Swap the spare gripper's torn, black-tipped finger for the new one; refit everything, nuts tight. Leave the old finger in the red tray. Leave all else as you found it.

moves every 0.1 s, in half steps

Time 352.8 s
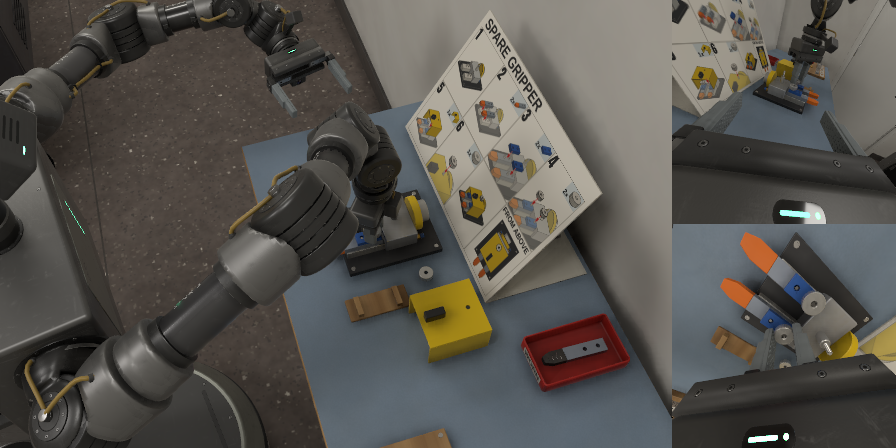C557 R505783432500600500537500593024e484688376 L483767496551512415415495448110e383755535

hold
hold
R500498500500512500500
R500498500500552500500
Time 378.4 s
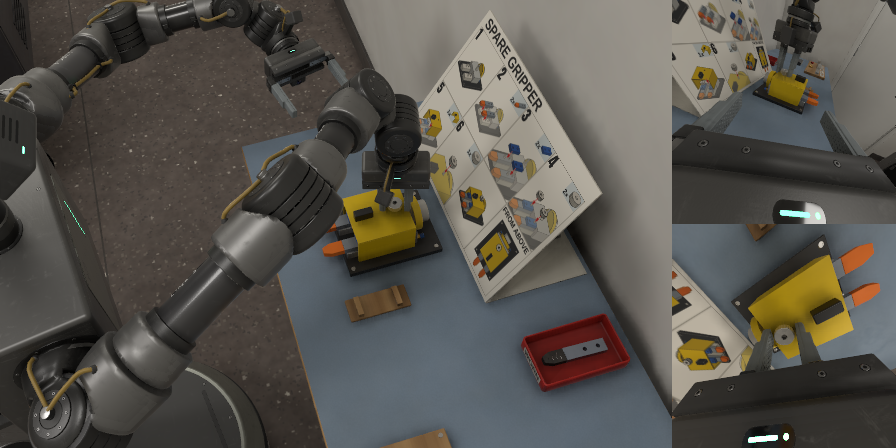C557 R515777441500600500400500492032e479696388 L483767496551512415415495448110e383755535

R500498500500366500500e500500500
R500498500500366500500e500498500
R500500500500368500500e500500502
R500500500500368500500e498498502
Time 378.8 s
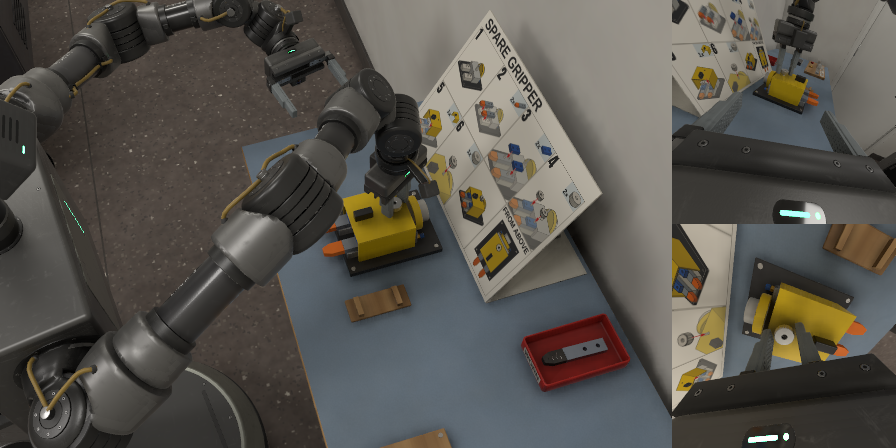C557 R515777442500600500442500418032e479696388 L483767496551512415415495448110e383755535

R500500500500368500500e500500500
R500500500500366500500e500500500
R500498500500366500500e500500500
R500500500500366500500e500502500
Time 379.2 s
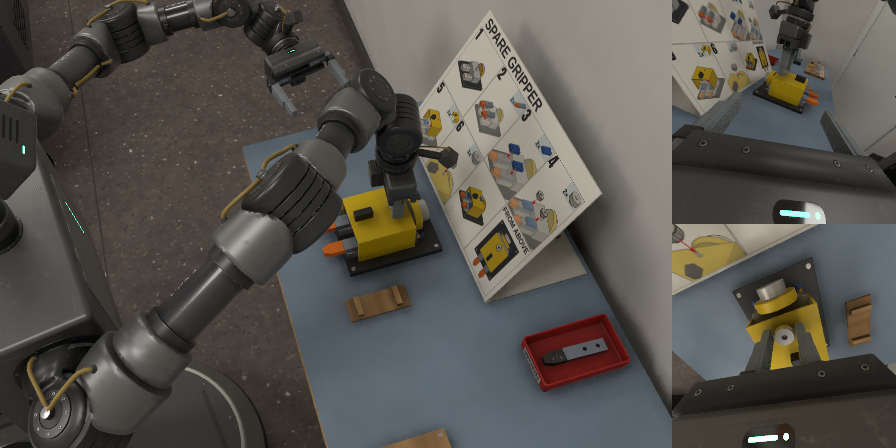C557 R515777442500600500526500404032e479696388 L483767496551512415415495448110e383755535

R500500500500368500500e500500500
R498500500500368500500e500500500
R498500500500368500500e500498498
R500498498500366500500e500498498
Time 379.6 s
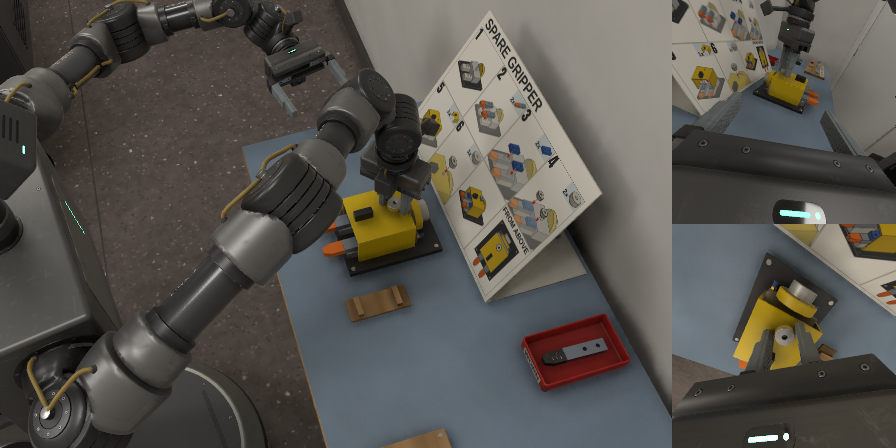C557 R515777442500600500591500458032e479696388 L483767496551512415415495448110e383755535

R500498498500366500500e500500500
R500500498500368500500e500500500
R500500500500368500500e500500500
R500500500500370500468e500498500
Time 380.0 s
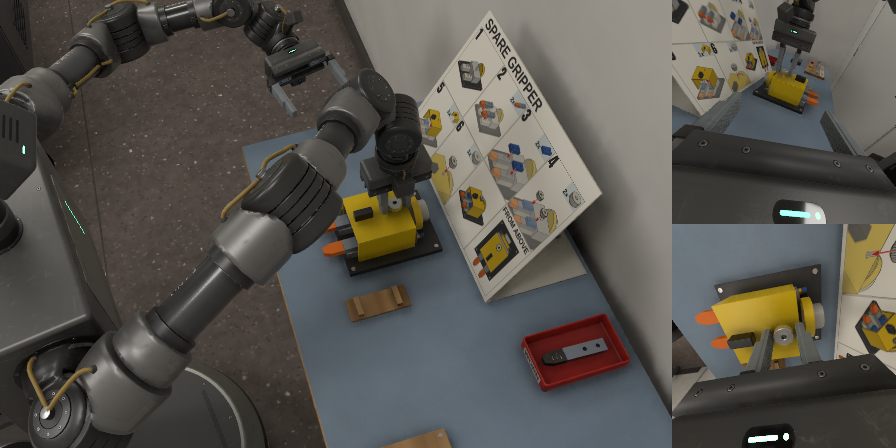C557 R515777442500600500590500543032e479695388 L483767496551512415415495448110e383755535

R500500500500406500500
R500500500500454500500
R500498500500488500500
R500498500500502500500
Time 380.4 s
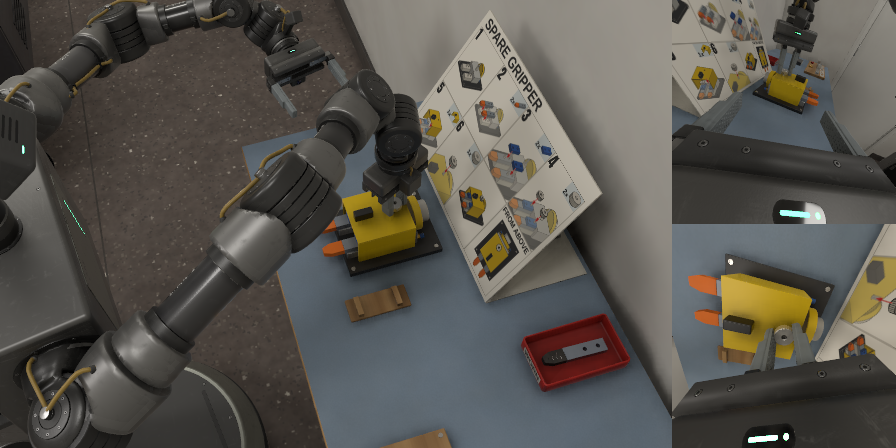C557 R515777442500600500573500569024e479695388 L483767496551512415415495448110e383755535

R500498500500540500500
R502498500500586500500
R500498500500620500500
R500498500500632500500
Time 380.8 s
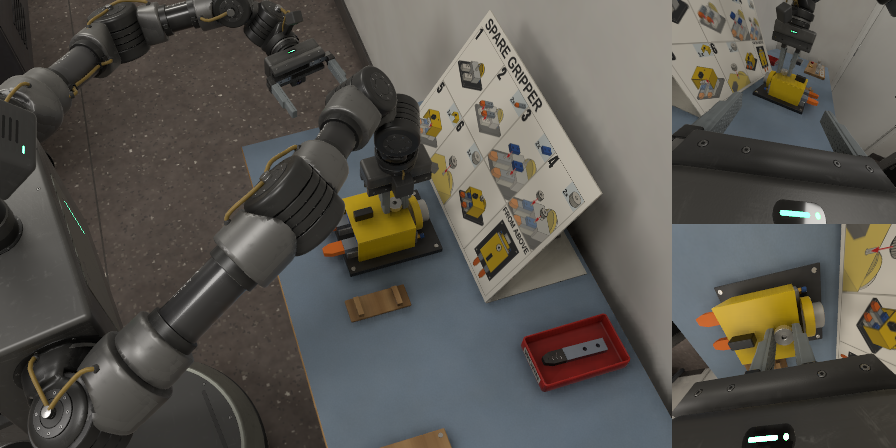C557 R515777442500600500598500520024e479698389 L483767496551512415415495448110e383755535

R500498500500634500500e503516503
R500498500500634500500e500504500
R500498500500634500500e498496498
R500500500500634500500e500500498
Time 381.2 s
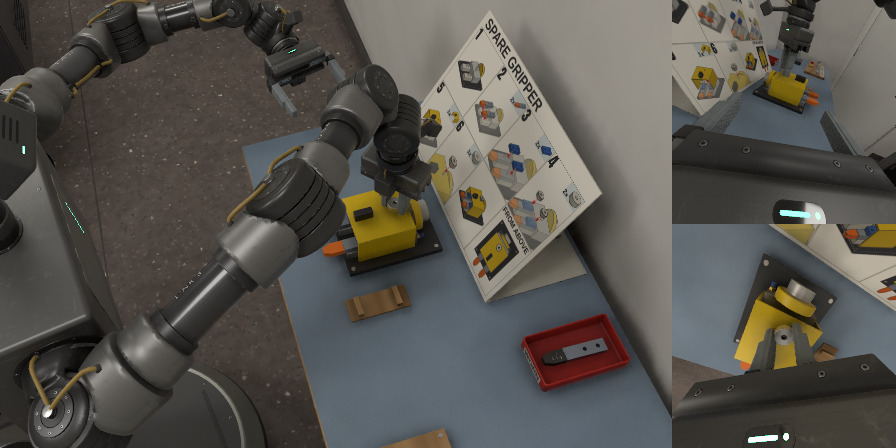C557 R515777442500600500577500436024e480700389 L483767496551512415415495448110e383755535

R500498500500632500500e500500498
R500498500500632500500e500502500
R500498500500632500500e500500500
R500498500500634500500e500498498
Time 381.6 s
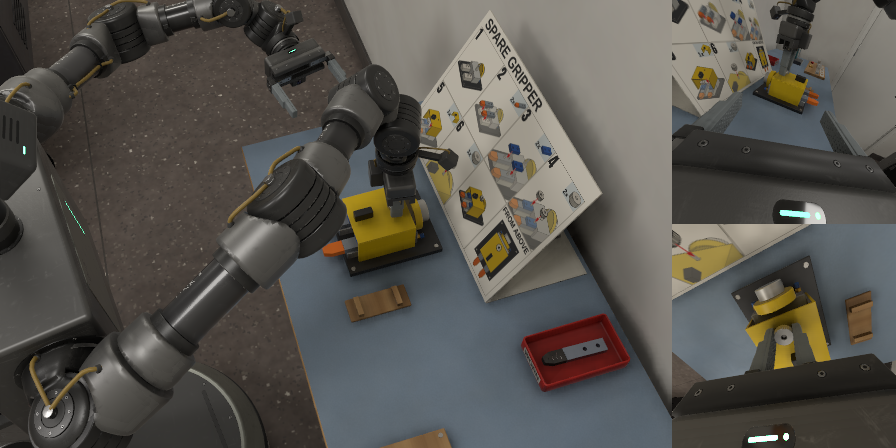C557 R515777442500600500501500400024e480700389 L483767496551512415415495448110e383755535

R500498500500634500500e500498500
R500498500500634500500e500500500
R500498500500634500500e500498500
R500498500500634500500e500500502
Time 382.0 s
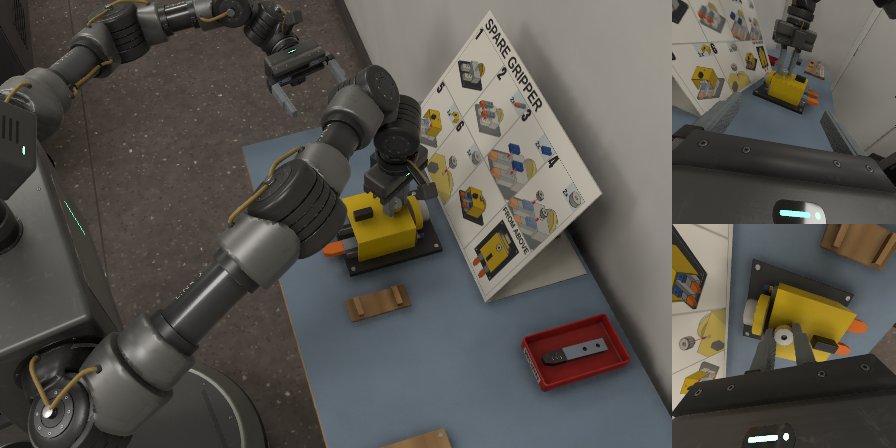C557 R515777441500600500423500436024e480700389 L483767496551512415415495448110e383755535

R500498500500634500500e500500502
R500498500500632500500e500500500
R500498500500634500500e500500502
R500498500500634500500e497496503
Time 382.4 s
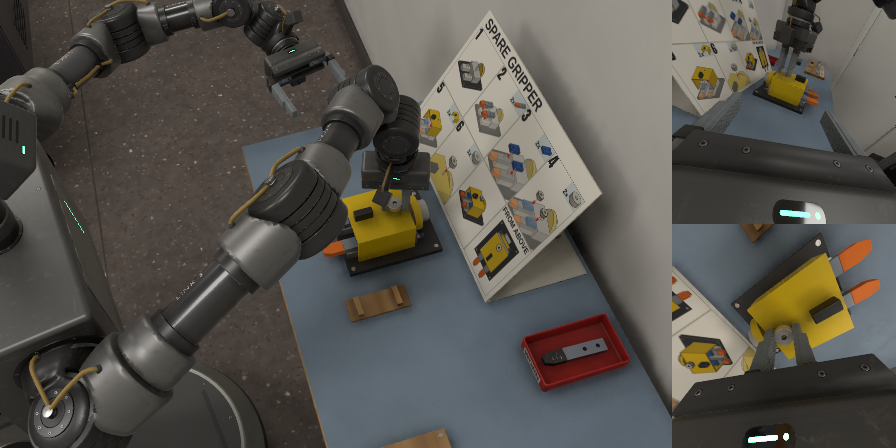C557 R515777441500600500402500519024e480700389 L483767496551512415415495448110e383755535

R500498500500632500500e497498505
R500498500500632500500e497498503
R500498502500632500500
R500498500500630500500e501514506
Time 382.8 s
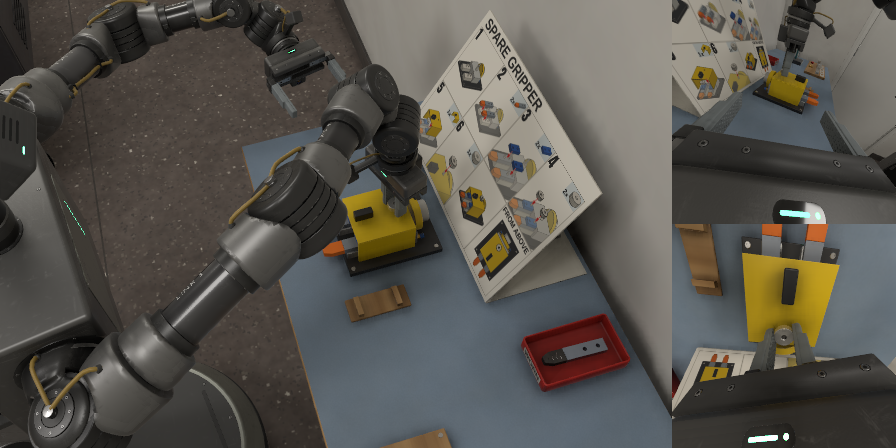C557 R515777441500600500452500587024e480700389 L483767496551512415415495448110e383755535

R502498500500592500500
R502498500500546500500
hold
hold
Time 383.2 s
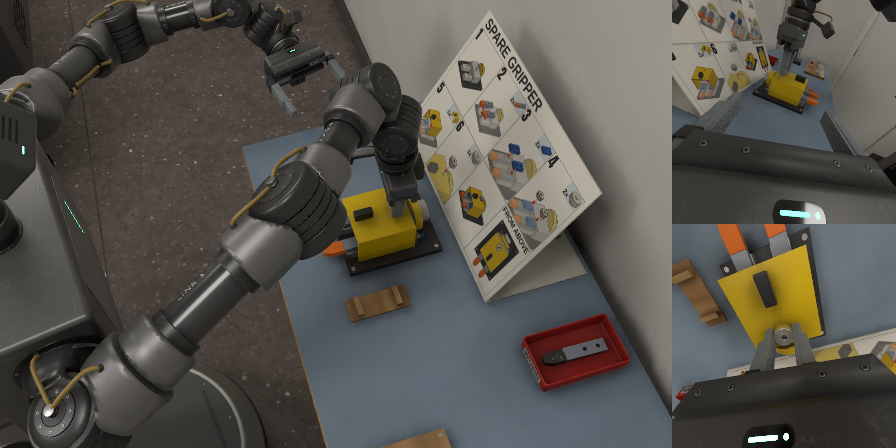C557 R515777441500600500481500598024e480702390 L483767496551512415415495448110e383755535

R500500500500500500500
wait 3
R500500500500498500514
R500500500500500500508
R500500500500500500500
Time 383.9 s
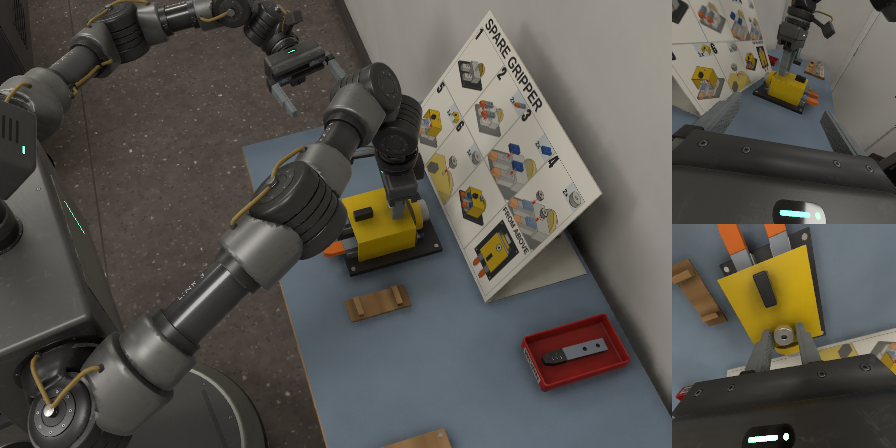C557 R515777442500600500481500598038e480702390 L483767496551512415415495448110e383755535

hold
hold
R500500500500468500500
R500498500500420500500
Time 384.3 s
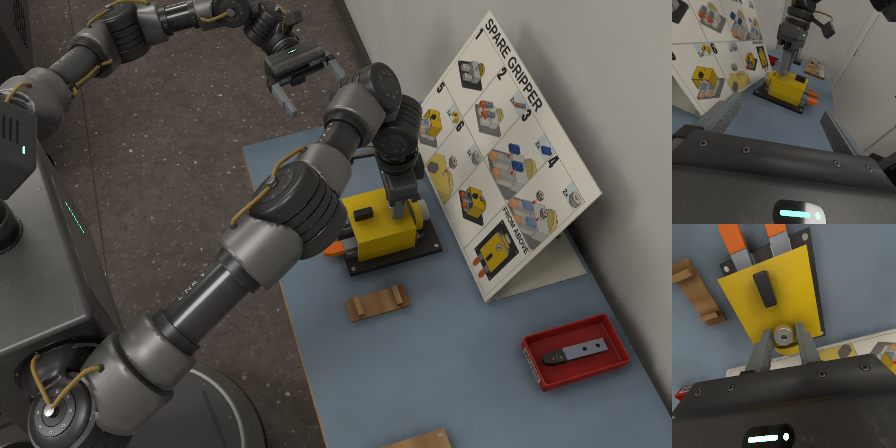C557 R515777442500600500476500597032e480702390 L483767496551512415415495448110e383755535

R500498500500384500500
R500498500500370500500
R500498500500368500500
R500500500500366500500
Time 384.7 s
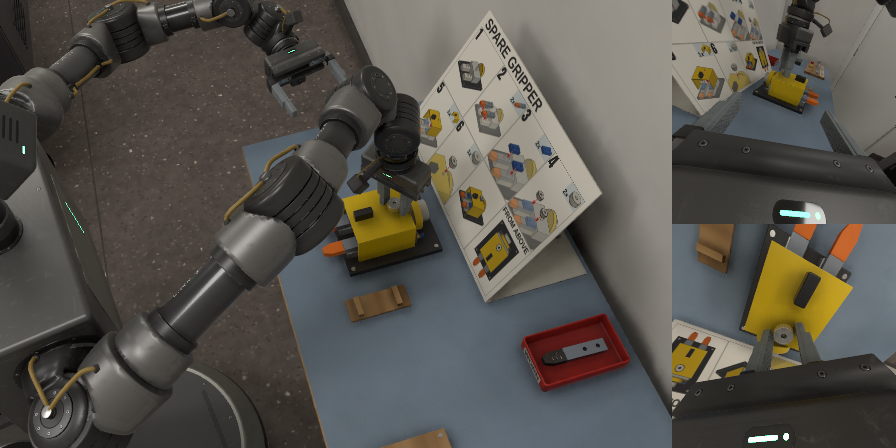C557 R515777442500600500413500549032e479697389 L483767496551512415415495448110e383755535

R500500500500368500500e499490494
R500500498500368500500e503500497
R500500498500368500500e503500497
R500500500500368500500e500498498
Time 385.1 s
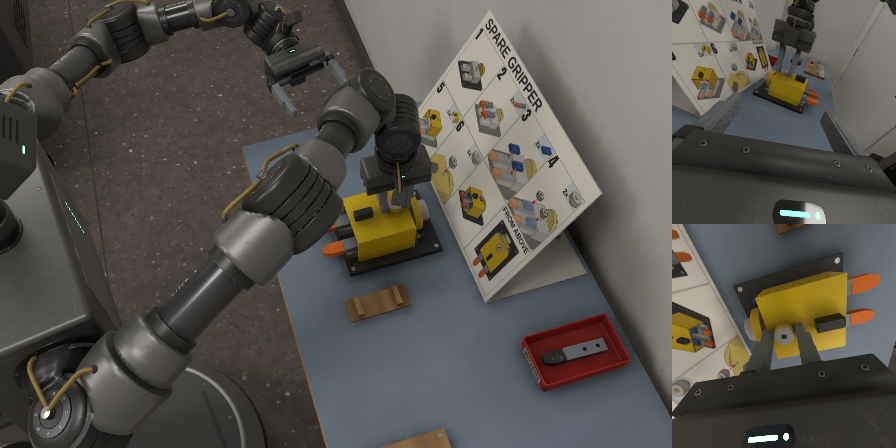C557 R515777442500600500407500464032e479696388 L483767496551512415415495448110e383755535

R500498500500368500500e500500500
R500498500500368500500e500500500
R500500500500366500500e500500500
R500500500500366500500e500498500
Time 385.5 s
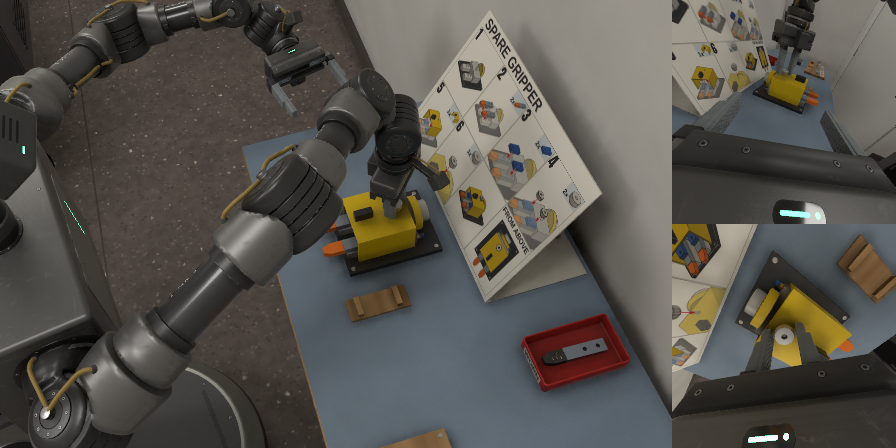C557 R515777442500600500468500405032e479696388 L483767496551512415415495448110e383755535

R500500500500368500500e500498500
R500500500500368500500e500500500
R500500500500366500500e500502500
R500498500500368500500e500500500
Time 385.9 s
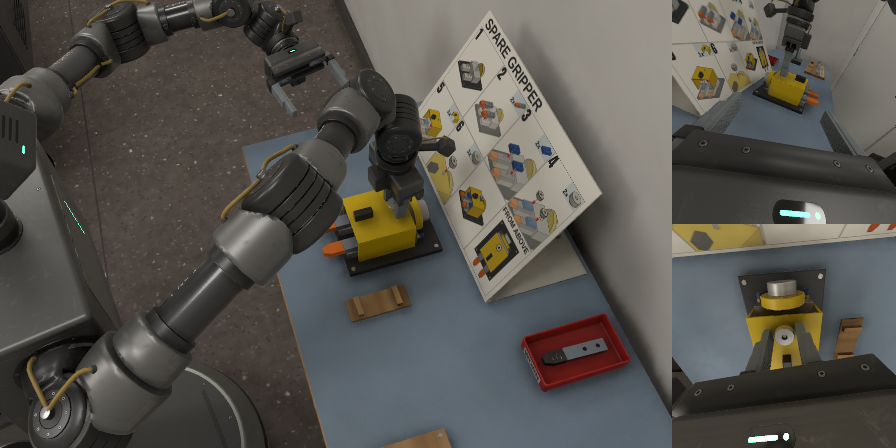C557 R515777442500600500552500415032e479696388 L483767496551512415415495448110e383755535

R500500500500368500500e500500500
R500500500500368500500e500500500
R498500498500366500500e500498500
R498498498500366500500e500498498
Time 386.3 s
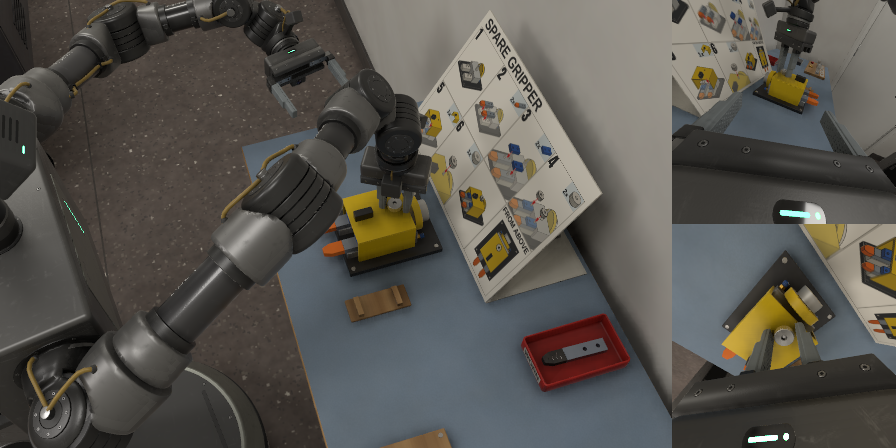C557 R515777442500600500599500486032e479696388 L483767496551512415415495448110e383755535

R500498498500368500500e500500500
R500500500500368500468e500500500
R500500500500398500500
R500500500500444500500
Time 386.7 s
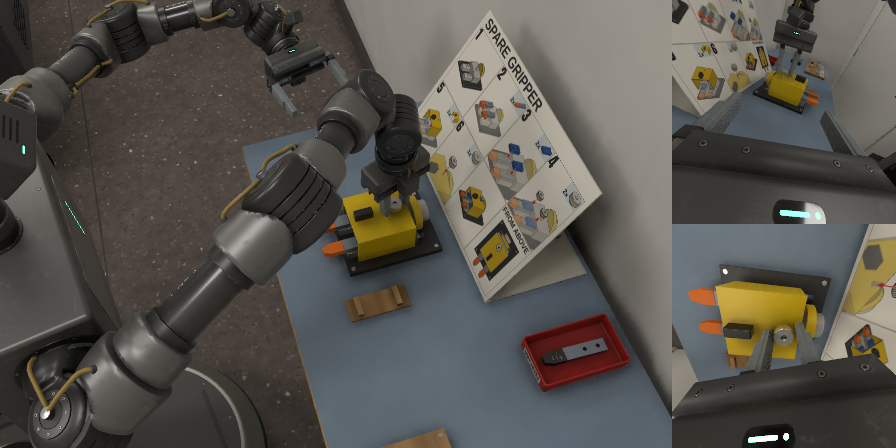C557 R515777442500600500577500563026e479695388 L483767496551512415415495448110e383755535

hold
hold
R502498500500532500500
R502498500500578500500e507526504
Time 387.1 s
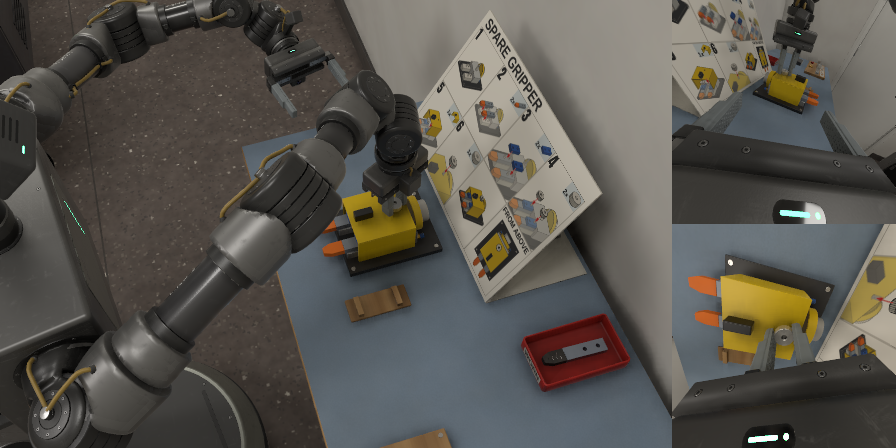C557 R515777442500600500576500565023e479695388 L483767496551512415415495448110e383755535

R502500500500616500500
R500500500500632500500e507526506
R500500500500636500500e504512499
R500500500500634500500e500502500
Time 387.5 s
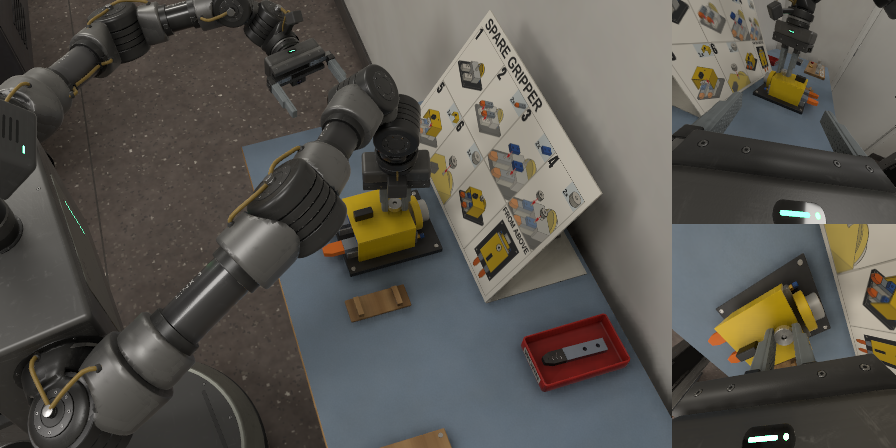C557 R515777442500600500600500491023e480700389 L483767496551512415415495448110e383755535

R500500500500634500500e500502498
R500498500500632500500e500498498
R500498500500632500500e500500500
R500500500500632500500e500500500
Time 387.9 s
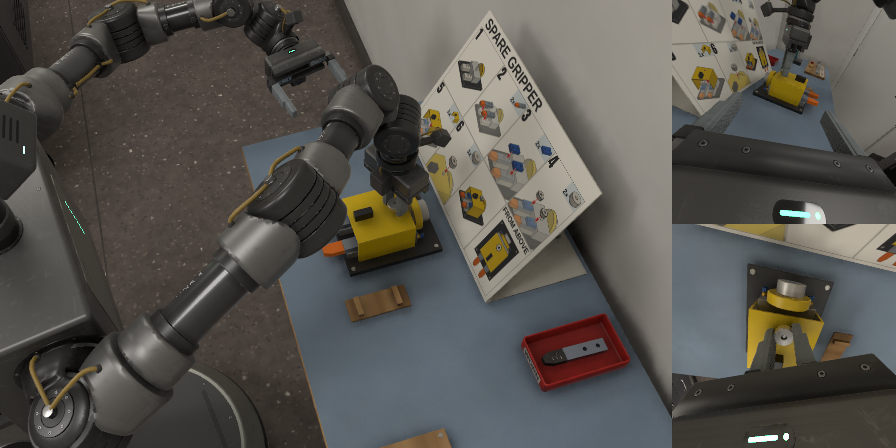C557 R515777442500600500556500417023e480700389 L483767496551512415415495448110e383755535

R500498500500632500500e500500500
R500498500500632500500e500500500
R500498500500632500500e500500500
R500498500500634500500e497498503
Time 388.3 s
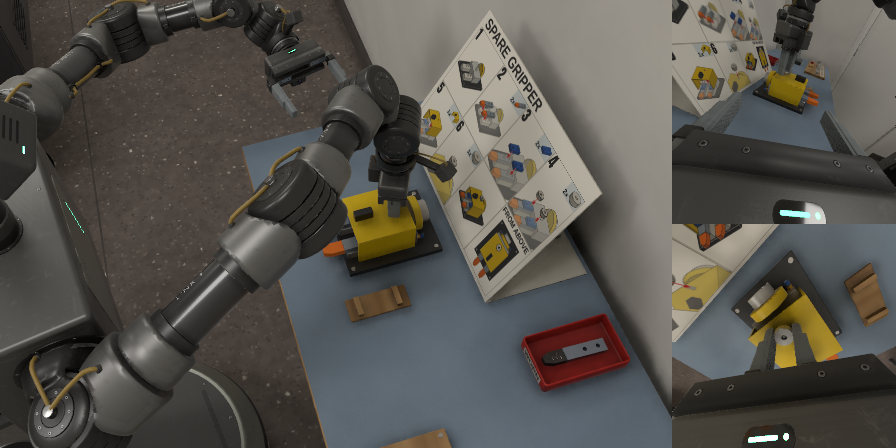C557 R515777441500600500473500404023e480700389 L483767496551512415415495448110e383755535

R500498502500634500500e498498502
R500498502500634500500e498498502
R500498502500634500500e500502500
R500498502500632500500e497498503
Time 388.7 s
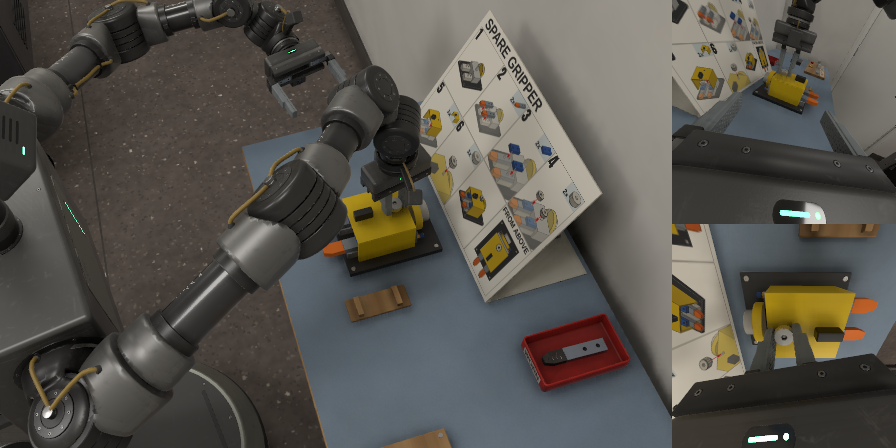C557 R515777441500600500408500461023e480700389 L483767495551512415415495448110e383755535

R500498502500632500500e497498503
R500498502500634500500e498498502
R500498502500632500500e500502500
R500498502500634500500e500502502
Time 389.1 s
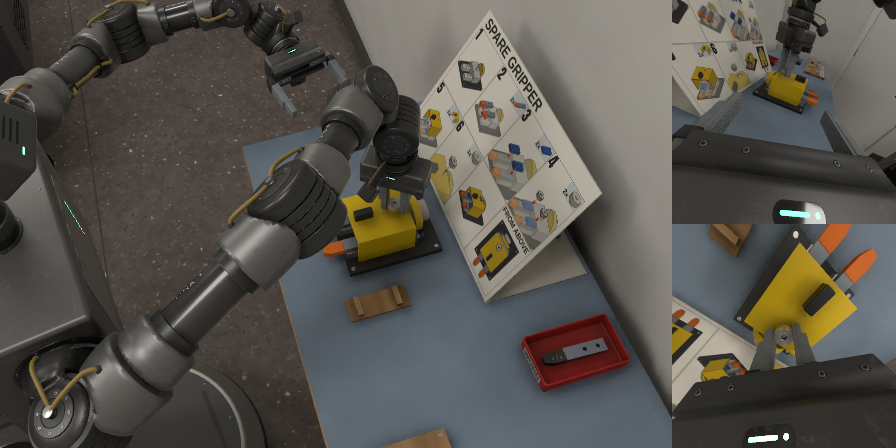C557 R515777441500600500411500545023e480700389 L483767495551512415415495448110e383755535

R502498502500632500500e499506504
R502498502500632500500
R502498502500602500500e499508504
R502498500500556500500
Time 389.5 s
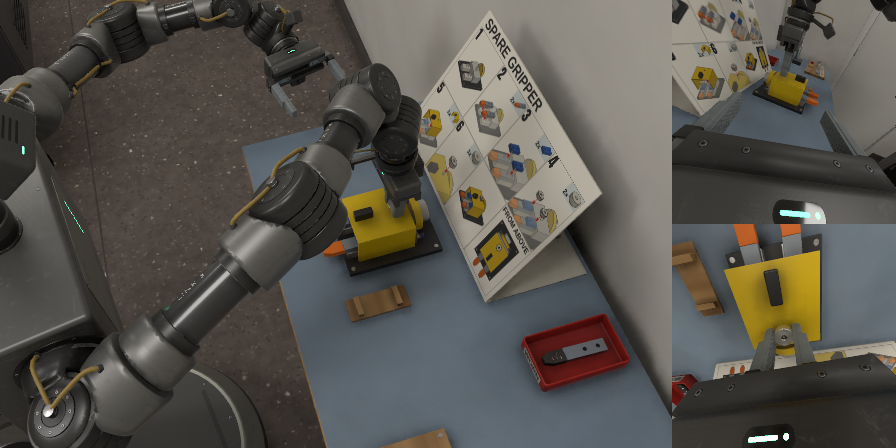C557 R515777441500600500473500596023e480702390 L483767496551512415415495448110e383755535

hold
hold
R500500500500500500500
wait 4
R500500500500500500515
